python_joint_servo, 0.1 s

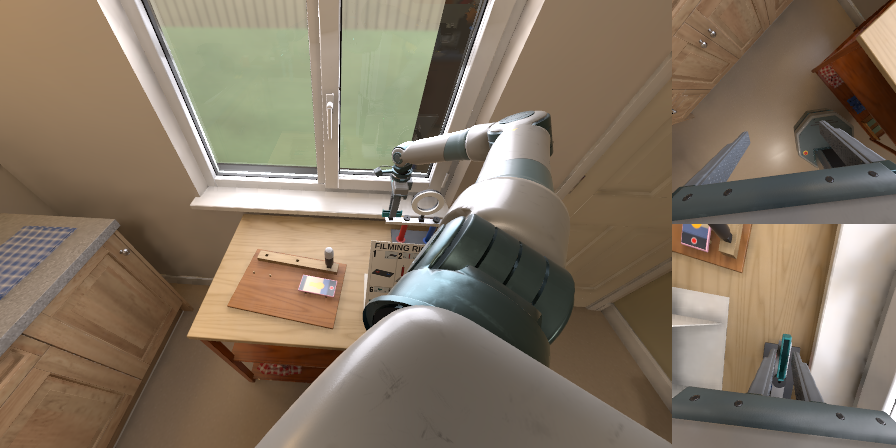R joints 11 87 -43 77 95 -58 -48, 376 -766 984, 0 0 -100, 57 -82 0, 28. L joints 40 58 -52 124 67 -97 55, 464 331 1058, 0 0 -100, 0 -100 0, 128. Torso joints 947. Base. Head -51 47. Camera 105 -64 1672, 43 -53 -73, -78 -63 0
right.servo_j([0.192, 1.517, -0.757, 1.337, 1.651, -1.006, -0.841])
right.gripper.move(0.028)
left.servo_j([0.703, 1.019, -0.905, 2.157, 1.162, -1.699, 0.963])
left.gripper.move(0.128)
torso.move(0.947)
base.move(0.000, 0.000, 0.000)
head.move(-0.892, 0.814)

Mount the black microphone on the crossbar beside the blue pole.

right.servo_j([0.210, 1.595, -0.734, 1.490, 1.640, -1.049, -0.738])
right.gripper.move(0.051)
left.servo_j([0.703, 1.020, -0.904, 2.157, 1.162, -1.698, 0.962])
head.move(-0.890, 0.814)
